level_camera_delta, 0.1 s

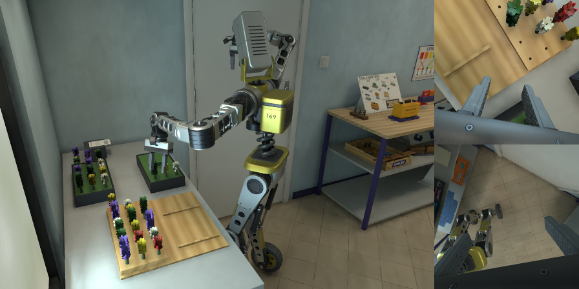R 115 364 1923, 0 100 0, 45 0 89, 110. L -249 656 1200, -9 97 -24, -93 0 36, 48. Base. Camera 839, 0 41 91, 100 0 0

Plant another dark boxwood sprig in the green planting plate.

R500500500 L486509449500500500500 B500500500
